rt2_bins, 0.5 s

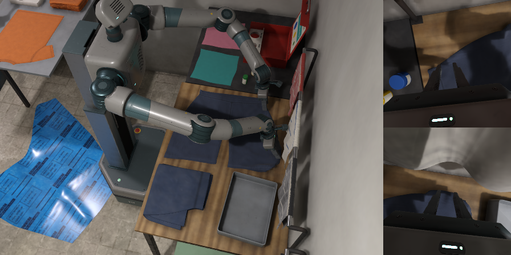R 862 -113 856, 44 0 -90, 0 -100 0, 41. L 764 173 850, 21 0 -98, 0 -100 0, 37. Base. Camera 662 -1049 2436, -14 53 -84, 97 22 -2

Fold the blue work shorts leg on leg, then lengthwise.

0 129 129 119 128 128 128 174 131 128 120 128 128 128 181 128 128 128
